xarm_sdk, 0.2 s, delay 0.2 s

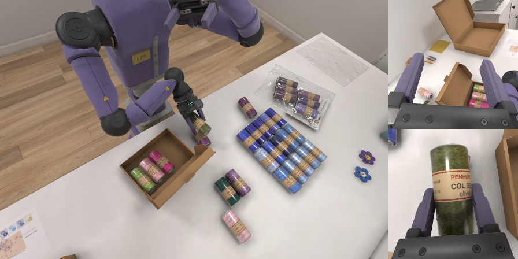R 331 45 96, 64 11 -76, 9 -99 -7, 42. L 305 -2 464, 57 -82 -7, -78 -51 -35, 68. Camera 587 -216 678, -36 35 -87, 60 80 8
right.set_servo_cartesian([330.7, 45.4, 96.2, -175.1, -40.6, 2.2])
right.set_gripper_position(529)
left.set_servo_cartesian([305.2, -1.8, 463.8, -101.2, -68.9, -134.8])
left.set_gripper_position(850)

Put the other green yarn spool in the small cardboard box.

right.set_servo_cartesian([314.0, -48.2, 90.3, -178.9, -40.0, 7.3])
right.set_gripper_position(404)
left.set_servo_cartesian([305.5, -2.9, 463.7, -101.5, -68.8, -134.6])
